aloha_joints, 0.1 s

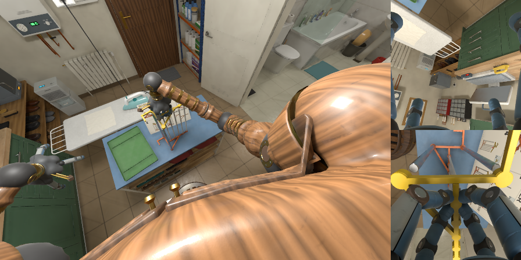R joints 26 38 -64 109 36 -116 85, 625 -37 426, 10 3 -99, 84 -54 7, 11, tips 0 -15 177, 15 0 177, 1 15 178, -16 0 176. L joints 102 74 -111 132 30 -76 43, 527 559 448, 46 33 -82, -88 3 -48, 195, tips 0 110 179, 110 0 179, 0 -110 179, -110 0 179. Torso joints 750. Base. Camera 95 -24 1116, 43 -20 -88, -42 -91 0
[1.774, 1.286, -1.939, 2.307, 0.523, -1.318, 0.752, 1.00, 0.000, 0.110, 0.179, 0.110, 0.000, 0.179, 0.000, -0.110, 0.179, -0.110, 0.000, 0.179, 0.459, 0.660, -1.110, 1.895, 0.621, -2.017, 1.490, 0.06, 0.000, -0.015, 0.177, 0.015, 0.000, 0.177, 0.001, 0.015, 0.178, -0.016, 0.000, 0.176, 0.750, 0.000, 0.000, 0.000]

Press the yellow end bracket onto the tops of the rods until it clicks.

[1.776, 1.287, -1.938, 2.310, 0.524, -1.318, 0.752, 1.00, 0.000, 0.110, 0.179, 0.110, 0.000, 0.179, 0.000, -0.110, 0.179, -0.110, 0.000, 0.179, 0.424, 0.743, -1.130, 1.793, 0.742, -2.018, 1.565, 0.00, 0.002, 0.016, 0.154, -0.030, -0.005, 0.137, -0.003, -0.032, 0.134, 0.023, 0.009, 0.145, 0.749, 0.000, 0.000, 0.000]
